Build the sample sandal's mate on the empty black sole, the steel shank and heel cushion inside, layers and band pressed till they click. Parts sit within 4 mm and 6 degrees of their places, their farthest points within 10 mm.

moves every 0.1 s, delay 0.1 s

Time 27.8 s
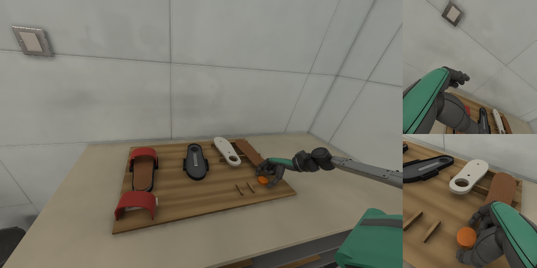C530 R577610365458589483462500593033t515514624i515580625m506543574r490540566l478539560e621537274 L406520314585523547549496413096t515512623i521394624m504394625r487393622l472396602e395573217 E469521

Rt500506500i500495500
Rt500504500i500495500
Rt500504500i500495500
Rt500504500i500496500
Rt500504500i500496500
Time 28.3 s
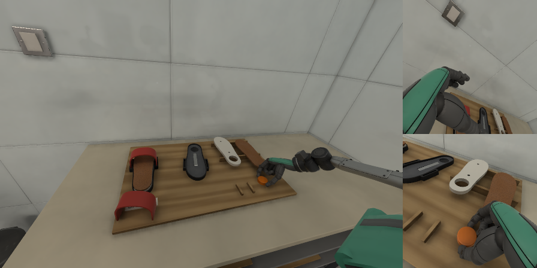C530 R577610365458589483462500593022t516521625i515573625m506543574r490540566l479539560e621537274 L406520314585523547549496413096t515512623i521394624m504394625r487393622l472396602e395573217 E469521

Rt500502499
Rt500506499i501493499m500500498r500500498l500500498
Rt500511498i501489498m500500497r500500497
Rm500500497r500500497l501500497
Rt501512498i501488498m500500497r500500497
Rm500500497r500500497l501501497
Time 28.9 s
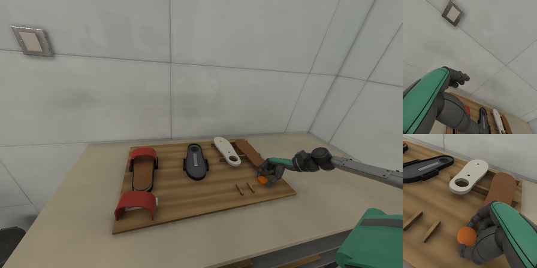C530 R577610365458589483462500593020t515522624i515571626m506543571r490540563l479539557e621537274 L406520314585523547549496413096t515512623i521394624m504394625r487393622l472396602e395573217 E469521

Ri501488497m500500497r500500497
Rm500500497r500500497l500500498
R500499500m500500497r500501497l500500498
R500493500
R500486500500501500500m500500497r500501498l500501498
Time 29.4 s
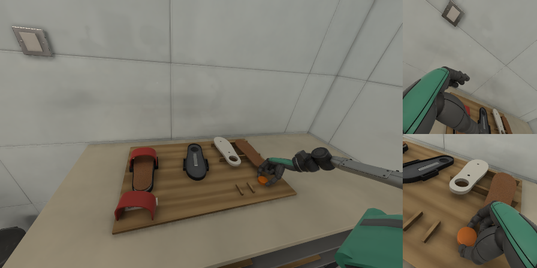C530 R577610365458589483462500592020t515522624i515570625m506543566r490541558l479540553e621537274 L406520314585523547549496413096t515512623i521394624m504394625r487393622l472396602e395573217 E469521

R495479502500503500500
R488477506500504500500
R476479514500506500500m500502499r499501499l500501499
R465485521500508500500
R457490525500509500500
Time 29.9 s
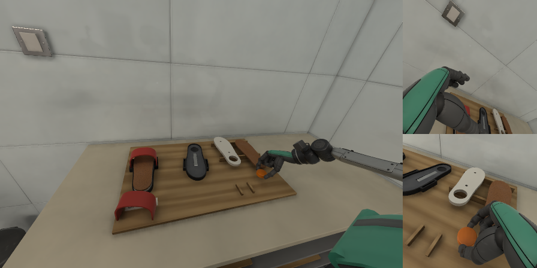C530 R571600369457589486469500595020t515522624i515570625m506545563r490542557l478541551e620535276 L406520314585523547549497413096t515512623i521394624m504394625r487393622l472396602e395573217 E469521

R453493526500509500500
R452495527500509500500
R452496527500509500500
R453497527500510500500
R453498527500510500500
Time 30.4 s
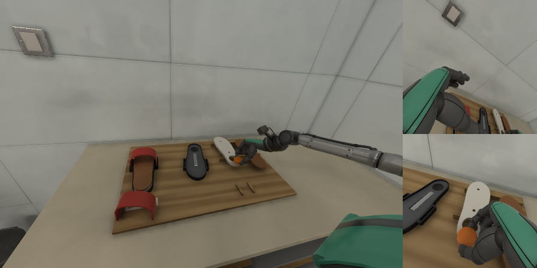C530 R547597382455589492484500599021t515522624i515570625m506545563r490542556l478542551e613537292 L406520314585523547549496413096t515512623i521394624m504394625r487393622l472396602e395573217 E469521

R453498527500510500500
R453499528501510500500
R453500528501510500500
R453501527500510500500e464510533
R453502527500510500500
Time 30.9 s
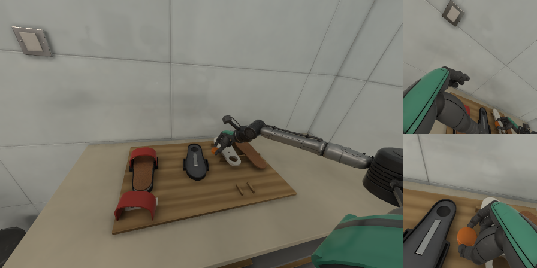C530 R523597397454589500500500600021t515522624i515570625m506545563r490542556l478542551e598545309 L406520314585524547549496413096t515512623i521394624m504394625r487393622l472396602e395573217 E469521

R455503527501509499500
R461508523501508499500
R470512518500507500500
R483516510500506500500
R494516504500504500500
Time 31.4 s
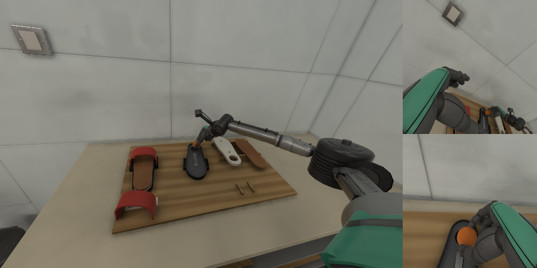C530 R504600408455589506514501599021t515522624i515570625m506545563r490542556l478542551e580549319 L406520314585523547549496413096t515512623i521394624m504394625r487393622l472396602e395573217 E469521

R500510501
R501504500501501500500
hold
hold
hold
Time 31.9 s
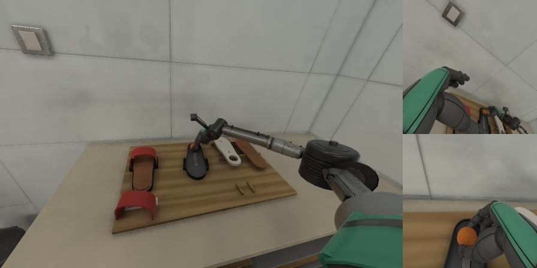C530 R503604409455589508517500599021t515522624i515570625m506545563r490542556l478542551e580550319 L406520314585523547549496413096t515512623i521394624m504394625r487393622l472396602e395573217 E469521

R501500501
R501500502
R502500503
R502500503
R502500503
R501501503
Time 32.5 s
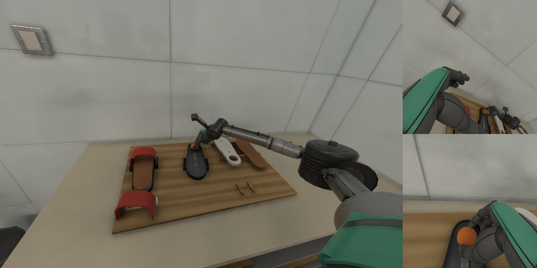C530 R504604410455589508517500599021t515522624i515570625m506545563r490542556l478542551e579550320 L406520314585523547549496413096t515512623i521394624m504394625r487393622l472396602e395573217 E469521

R501503502
R501505500
R500506499
R500505500
R500504500
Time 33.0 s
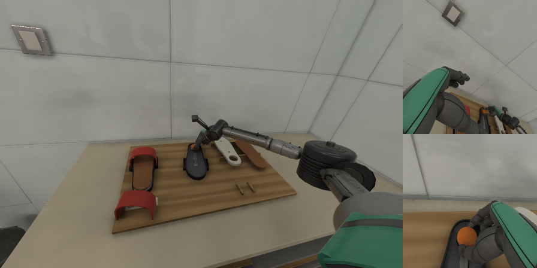C530 R504606411455589508517500599021t515522624i515570625m506545563r490542556l478542551e578551320 L406520314585523547549496413096t515512623i521394624m504394625r487393622l472396602e395573217 E469521

R500503500
hold
hold
hold
Rt500506499i501494499
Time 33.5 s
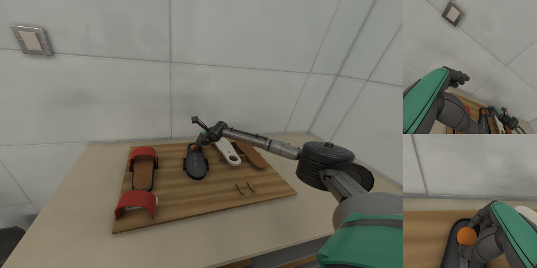C530 R504607411455589508517500599021t516522624i515570625m506545563r490542556l478542551e578551320 L406520314585523547549496413096t515512623i521394624m504394625r487393622l472396602e395573217 E469521

R500499500t499500500i500500501
R500497500t500499500i500501500
R500494500t500498500i500501500
R500489500499503499500t500498500i500502499
R501485499499506498500t500497500i500503500
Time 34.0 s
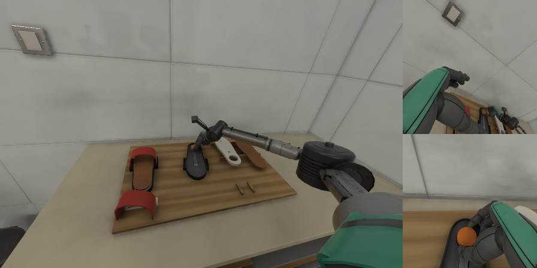C530 R504606411455589508517500599024t516520625i515573626m506545563r490542556l478542551e578551320 L406520314585523547549496413096t515512623i521394624m504394625r487393622l472396602e395573217 E469521

R506484499499511497500t500497500i500503500m500499502r500499502l500499501
R513485499499515496500t500498500m500498506r500499504l500499503
R519487499499518495500i500501500m500498507
R522490500498520494500m500499507r500499506l501499505e499492501
R524493500497520494500m500500505e497492502
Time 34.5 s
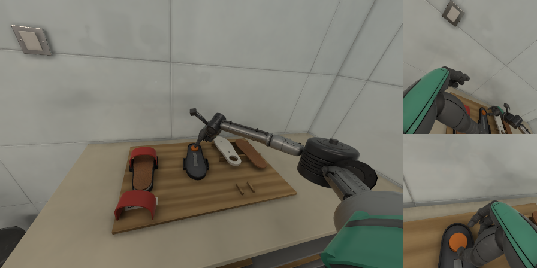C530 R510599411464592516539500592027t515517625i515576625m506543569r490541560l478540554e579548320 L406520314585523547549496413096t515512623i521394624m504394625r487393622l472396602e395573217 E469521

R524493500497520495500m500501504r500500504l500500503
R524495499497520495500r500500502l500500502
R524495499496520495500r500500502
R524496500496520495500
R524496500496520496500l501500501
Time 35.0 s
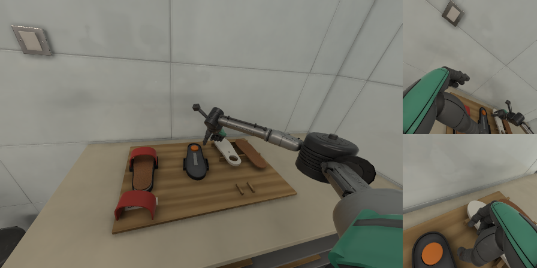C530 R523596410478595520569500572028t515517625i515576625m506544574r490540566l478540559e576546321 L406520314585523547549496413096t515512623i521394624m504394625r487393622l472396602e395573217 E469521

R524496501496520496500
R524496500495520497500
R525496500495520497500
R525497500495519497500
R524498501495518497500
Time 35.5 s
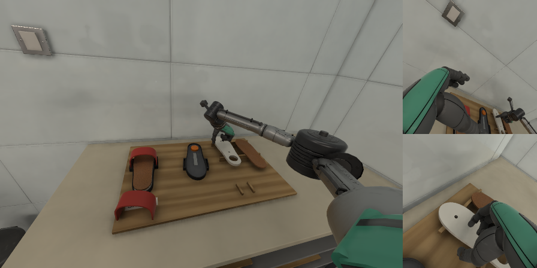C530 R536595410490598518590501544028t515517625i515576625m506544574r490540566l479540559e570545323 L406520314585523547549496413096t515512623i521394624m504394625r487393622l472396602e395573217 E469521

R521500501495517498500
R515502501496513498500
R508504500498509499500
R503504500499505499500
hold
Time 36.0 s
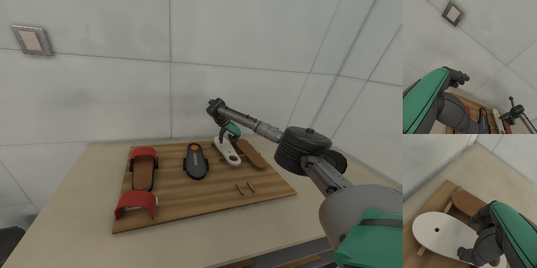C530 R544596410497599513598500522028t515517625i515576625m506544574r490540566l479540559e564546325 L406520314585523547549496413096t515512623i521394624m504394625r487393622l472396602e395573217 E469521

R500500500500500500500
hold
hold
Ri500502500m500500501
Rt500494501i501509501m499501512r500500504l500499501
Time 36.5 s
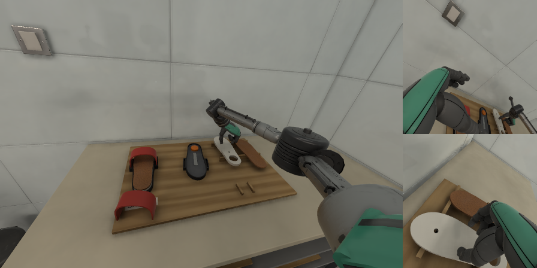C530 R544596411497599513598500521028t515517625i515576625m506544574r490540566l479540559e564546325 L406520314585523547549496413096t515512623i521394624m504394625r487393622l472396602e395573217 E469521

Rt499483501i503519501m498514534r500500523l501496513
Rt500476499i505524499m498536546r498523549l499508537
Rt500478497m499556535r497555549l495541546
Ri503510498m500542515r498563527l491563528
Rm500526501r500536506l495550505
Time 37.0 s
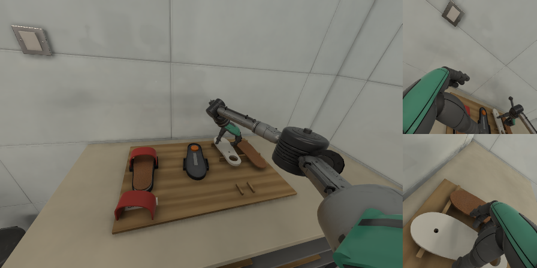C530 R544596411497599513598500522095t515489623i520604625m504595626r487589624l474577610e564546325 L406520314585523547549496413096t515512623i521394624m504394625r487393622l472396602e395573217 E469521

Rm500511499r500518498l499525494
Rl500510495
hold
hold
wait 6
R499508498500501500500t500506502i500496501m500497500r500497500l500498501e499500500
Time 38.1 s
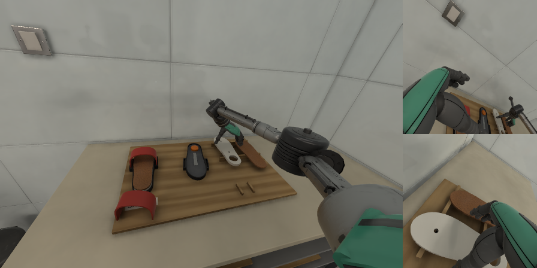C530 R544596411497599513598500522096t515487623i521605625m504606625r487607622l472602603e564546325 L406520314585523547549496413096t515512623i521394624m504394625r487393622l472396602e395573217 E469521

R498516497500502499500m500495500r500495500e497503499
R499519498m500495500
R500516500t500509502m500500501r500497499
R500509500t500501500i500505499m500499500r500499500
Rt500503501i500504499m500498500
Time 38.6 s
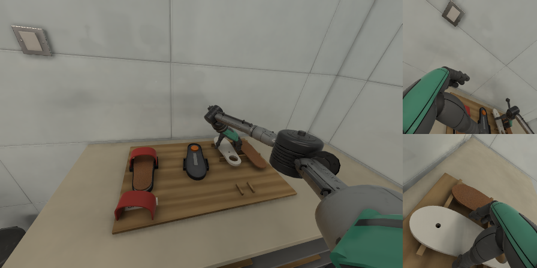C530 R543603410498599513598499520088t515497626i521597627m504602626r487601622l473599605e562548325 L406520314585523547549496413096t515512623i521394624m504394625r487393622l472396602e395573217 E469521

R500499500t500513502i500498501m500494500
Rt500497499i500503499m500499500
Rt500499500i500502500m500499500
Rt500504500i500499500m500498500r500495500l500498501
Rt501516501i500492502m500495500
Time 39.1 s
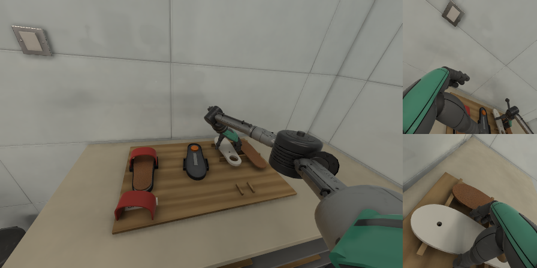C530 R543603410498599513598499520083t515500626i521598626m504598626r487600622l473598606e562548325 L406520314585523547549496413096t515512623i521394624m504394625r487393622l472396602e395573217 E469521

Rt500497498i500501499m500496500r500498500l500496502
Rt500488498i500509498m500496500r500496500l500496502
Rm500495500l500496502
Rm500495500r500496500l500496502
Rm500495500r500496500l500495501
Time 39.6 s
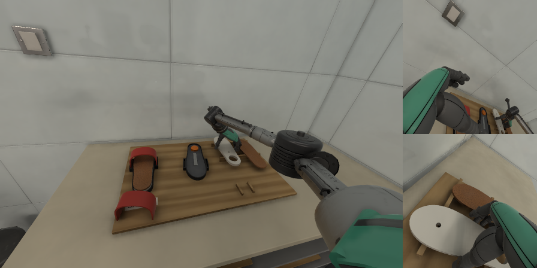C530 R543603410498599513598499520088t515493625i521602626m504590626r487593622l473591608e562548325 L406520314585523547549496413096t515512623i521394624m504394625r487393622l472396602e395573217 E469521

Rt500499500m500495500r500496500l500495501
Rm500495500r500496500l500495500
Rm500495500r500496500l500495500
Rt500499500m500495500r500496500l500496500
Rm500495500r500496500l500495500
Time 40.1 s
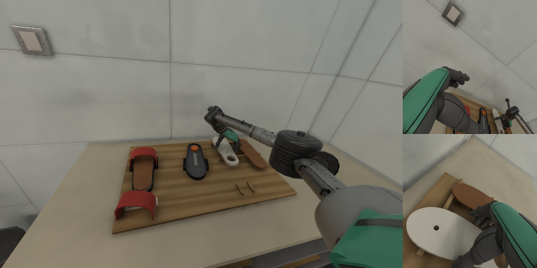C530 R543603410498599513598499520085t515492624i521602625m504583626r487587622l473583609e562548325 L406520314585523547549496413096t515512623i521394624m504394625r487393622l472396602e395573217 E469521

Rm500495500r500496500l500495500
Rt500501500m500499499r500500499l500497500
Rt500510502i500497501m500499499r500503500l500510500
Rt500518504i500493502m500497499
Rt500521503i500491502m500494499
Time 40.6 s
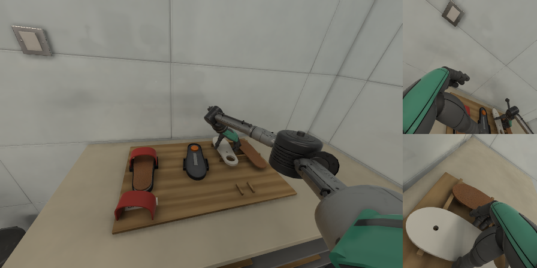C530 R543603410498599513598499520080t515496625i521599626m504583625r487587622l472588609e562548325 L406520314585523547549496413096t515512623i521394624m504394625r487393622l472396602e395573217 E469521

Rt500517502m500491498
Rt499513502m500489498
Rm500486498
Rt498511501
Rt497512501m501487498
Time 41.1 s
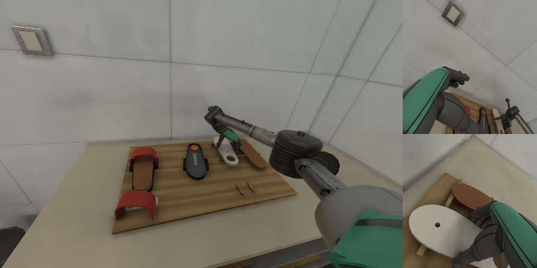C530 R543603410498599513598500520075t516499626i521592628m503584626r487587622l473589609e562548325 L406520314585523547549496413096t515512623i521394624m504394625r487393622l472396602e395573217 E469521

hold
hold
hold
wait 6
Rt499523502i500494501m501486498l500499500
Rt499526501i500493501m501485497
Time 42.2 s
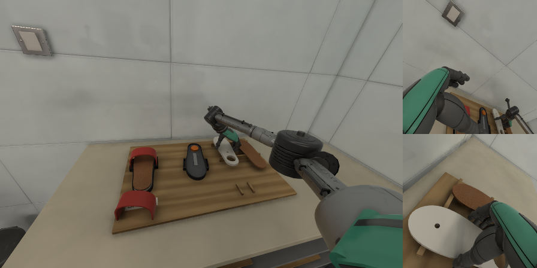C530 R543603410498599513598499520075t515498626i521592628m504584626r487587622l473589609e562548325 L406520314585523547549496413096t515512623i521394624m504394625r487393622l472396602e395573217 E469521

Ri500494501
Ri500495500m500482496
hold
hold
R500494500500499500500
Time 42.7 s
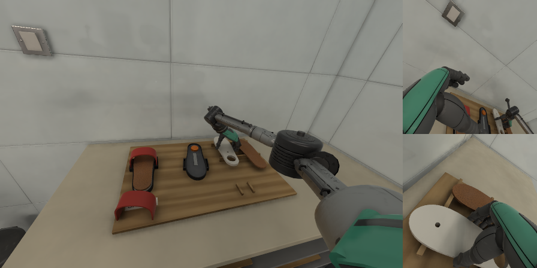C530 R543603410498599513598499520071t515500626i521588628m504585626r487587622l473588609e562548325 L406520314585523547549496413096t515512623i521394624m504394625r487393622l472396602e395573217 E469521

R500489499500497500500
R499488499501492500500
R497491498501487500500
R494494496500483501500t497524501m501482497
R492496495499481501500
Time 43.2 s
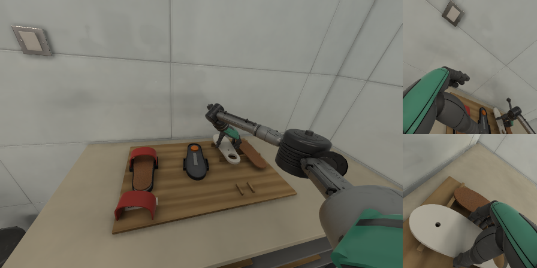C530 R542599410496599514595499533071t515500626i520588628m504585626r487587622l473588609e569546324 L406520314585523547549496413096t515512623i521394624m504394625r487393622l472396602e395573217 E469521

R492498494500480500500
R491498494500480500500
R491499494500480500500
R491499495500480501500e518495493
R491499495500480501500
